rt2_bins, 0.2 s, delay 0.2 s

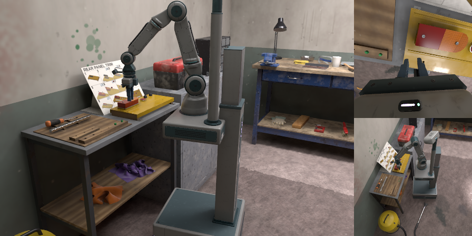R 403 92 965, 0 -1 -100, 8 -100 1, 23. Base. Camera -361 1606 1433, 29 -90 -33, -95 -31 0

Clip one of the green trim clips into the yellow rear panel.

0 127 160 121 126 128 131 203 128 128 128
